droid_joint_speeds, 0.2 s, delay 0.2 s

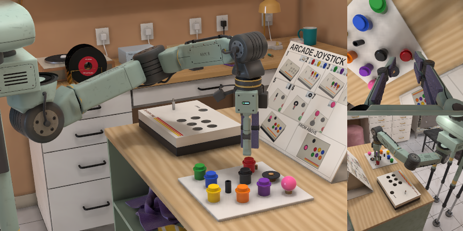R joints -12 102 77 88 -102 -103 -39, 679 -294 82, 0 0 -100, 64 77 0, 41. Torso joints 584. Base. Camera -41 -1439 602, 39 87 -31, 90 -43 -5

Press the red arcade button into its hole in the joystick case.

[-0.01, -0.08, 0.05, 0.04, 0.08, 0.05, 0.00, 0.71, 0.000, 0.000, 0.000, 0.00]
